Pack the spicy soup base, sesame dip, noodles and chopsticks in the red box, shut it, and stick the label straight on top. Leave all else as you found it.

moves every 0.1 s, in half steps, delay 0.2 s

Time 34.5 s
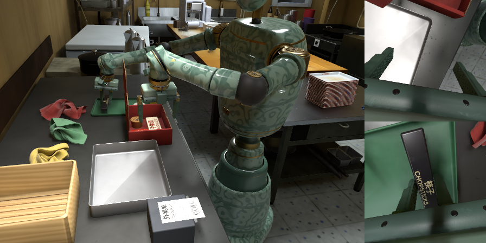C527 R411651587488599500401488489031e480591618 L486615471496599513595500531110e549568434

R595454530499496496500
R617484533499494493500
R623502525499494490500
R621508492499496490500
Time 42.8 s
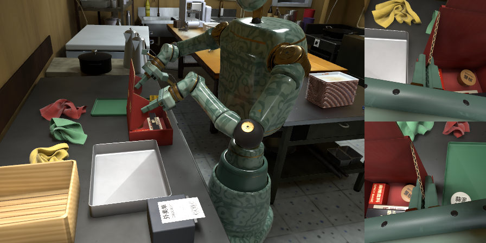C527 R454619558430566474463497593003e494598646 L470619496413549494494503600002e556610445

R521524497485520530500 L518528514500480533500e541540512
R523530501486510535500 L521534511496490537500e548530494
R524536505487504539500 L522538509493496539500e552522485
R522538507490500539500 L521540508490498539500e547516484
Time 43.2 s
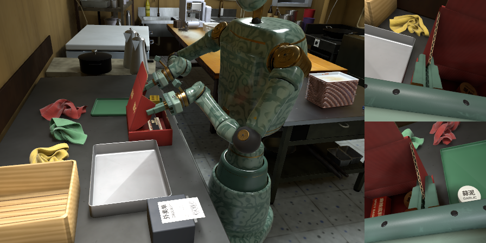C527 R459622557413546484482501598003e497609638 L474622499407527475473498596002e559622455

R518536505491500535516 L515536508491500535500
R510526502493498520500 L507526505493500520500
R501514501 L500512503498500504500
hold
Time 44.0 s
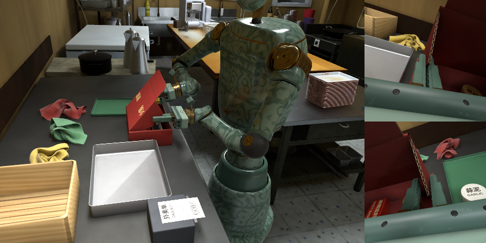C527 R465629558403517481481503598019e503615640 L479629501404496474474496596002e567627456

R536514513508490503500
R526512511504494502500
R515510513
R500508533e504496510
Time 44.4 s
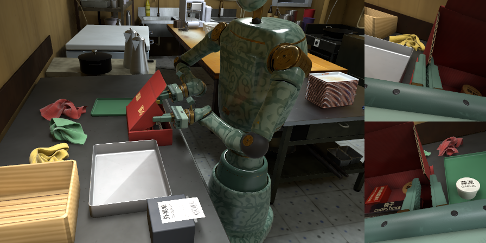C527 R474632560405517475474497597019e505615644 L479629501404496474474496596002e567627456

R484504550501498499510e499470531
R454486545514490495500
R429470529529480490515
R412458513539472486500
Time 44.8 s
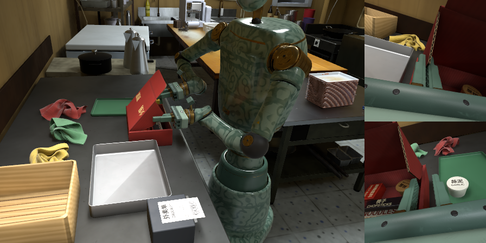C527 R473632568405518474472495596029e506610650 L479629501404496474474496596002e567627456

R405450503545470484513
R410446496545468484500
R423444490545468484504
R444438475545468484500
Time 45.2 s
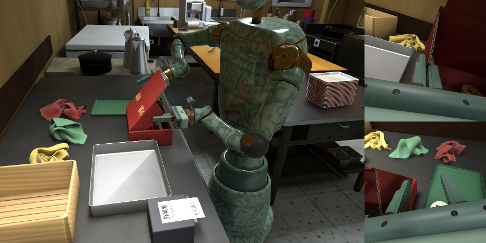C527 R455621570414537464453472584054e502587661 L479629501404496474474496596002e567627456

R471438459543468482500e447448451
R494434440545468484500e432444426
R516434428545468484500e428438406
R529440425545468484500
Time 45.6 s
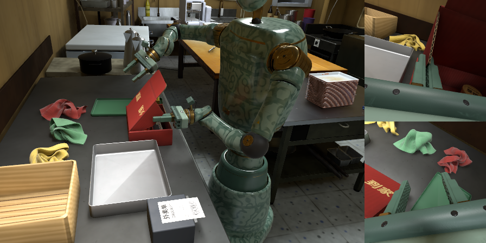C527 R445606563430559461431457558058e496574659 L479629501404496474474496596002e567627456

R537450425546468482500
R549468426545470484500
R560486423545470484500
R570502422545470484500
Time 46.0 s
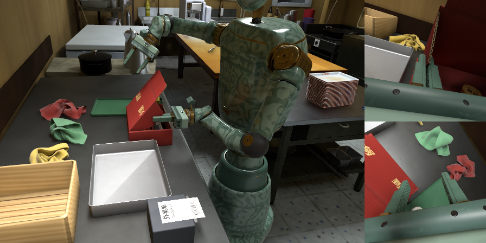C527 R453592546447579469415452523058e483561639 L479629501404496474474496596002e567627456

R573512425542470483500
R562514440535476487500
R546512455526482490500
R524508476513490493500
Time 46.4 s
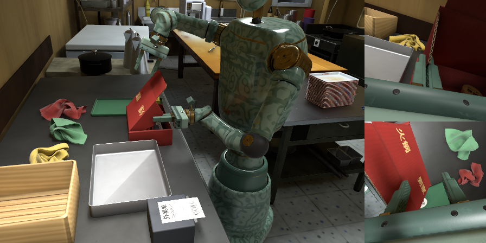C527 R468592528463592487409461488058e478549612 L479629501404496474474496596002e567627456

hold
hold
hold
R506514500499502496500
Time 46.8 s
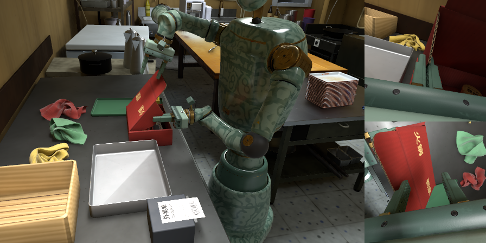C527 R473593524466594493409466479058e479545601 L479629501404496474474496596002e567627456

R516524499500504494500
R522534504
R525542507499500499505
R517550506499500499500
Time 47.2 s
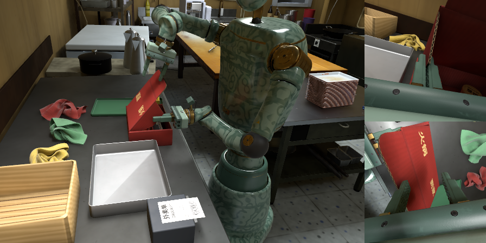C527 R476596524468595493407468481058e479546600 L479629501404496474474496596002e567627456

R506558503500500497505
R496564501
R489564500
R482556498498500507500
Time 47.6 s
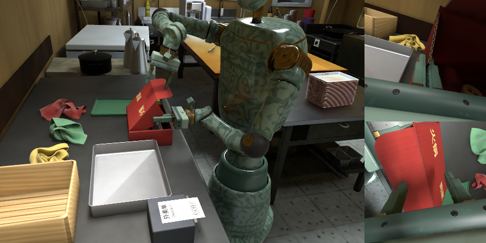C527 R480606524469595493407469481068e478550600 L479629501404496474474496596002e567627456

R475548496498500513496
R473538495497500514500
R471532494495500518483
R469524496495500518500
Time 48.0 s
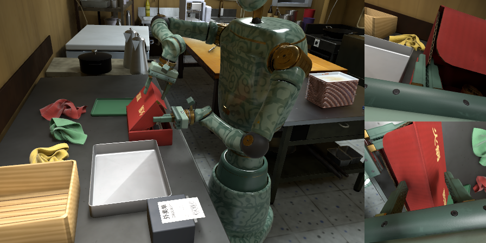C527 R477615524464593492409463481063e476557599 L479629501404496474474496596002e567627456

R471516494495500515483
R473512497497500514500
R478506496497500514484
R486506499498500510500
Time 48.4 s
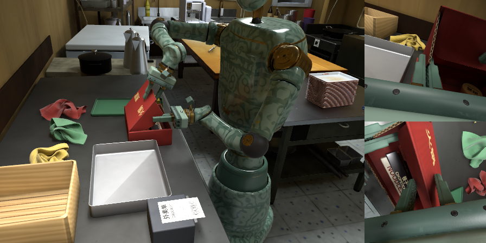C527 R472619523454588490414452482034e476560599 L478629500404497473473497596002e567627456

R494508503498500504500
R496508501
hold
hold
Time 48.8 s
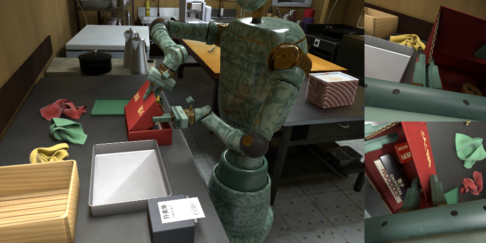C527 R471619522448585488417447483019e476561598 L479629501404497473473497596002e567627456

R493508501500500500490
hold
hold
R497510503
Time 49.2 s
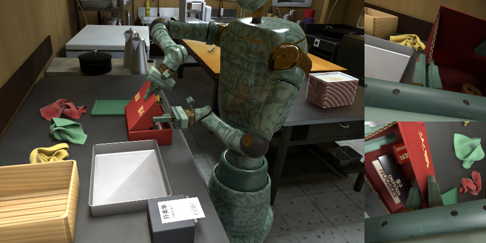C527 R470619522448584488417446483011e476561598 L479629501404496473473497596002e567627456

L496504501501502499516
hold
hold
L496504501500500497500
L500504503
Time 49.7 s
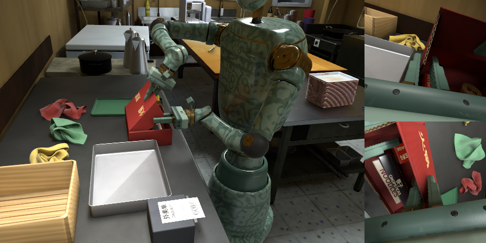C527 R471619522448584488417446483011e476561598 L479629501404496474474496596018e567627456

L521510505496504498500
L542516507493510498500
L549516509493512498500
L543514509493510498500e537492463
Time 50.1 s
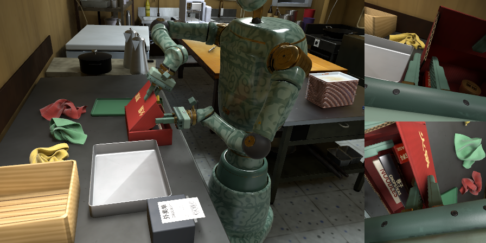C527 R471619522448584488417446483011e476561598 L482630501403497476476499597018e568627455

L524512508e525492474
L506506503497502500500
hold
L496504501
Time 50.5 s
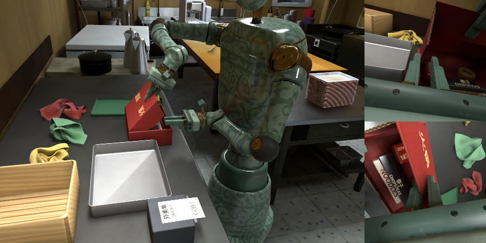C527 R471619522448584488417447483010e476561598 L491632503402497482482503598018e574626450

hold
hold
L496504501
L496506501
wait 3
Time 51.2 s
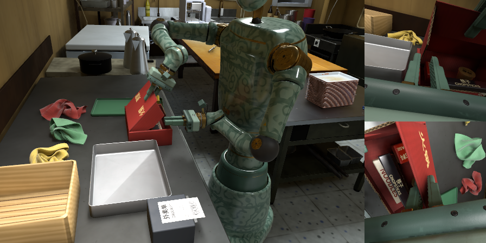C527 R471619522448584488417446483010e476561598 L490633503402497482482503598018e574626450

L503504473
R497510503499502501500 L509502445499500499504
R506520503497502514500e503504468 L517498424489502494500e550448421
R515530505493500528500 L524492413478504491508e555426409
R518538508491500535500 L525488409468506486500e563410409
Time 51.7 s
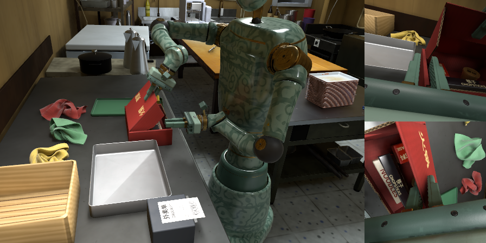C527 R471620522447584488418446483011e476561598 L492633497402497482482504598020e577624445

R518542508490500536500 L527486411464506481506e569402418
R518546508488500538500 L527486411461506481500e575396428
R514546506488500538500 L527486411461508481506
R510542505491500535500 L527484411461508481500
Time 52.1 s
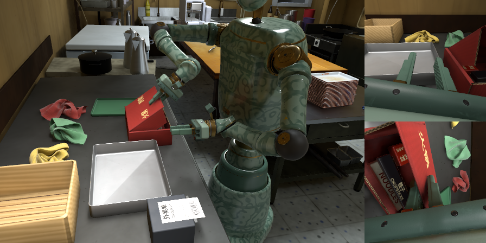C527 R475626523428567484434426487011e477565591 L498630477401504486488527596034e587607428

R508538503492500529509 L528486409461508481506
R504526502494500517500 L528488409461508481500
R499512501499500501506 L528494409461506481500
R504506504508498479500 L529502408458506481500
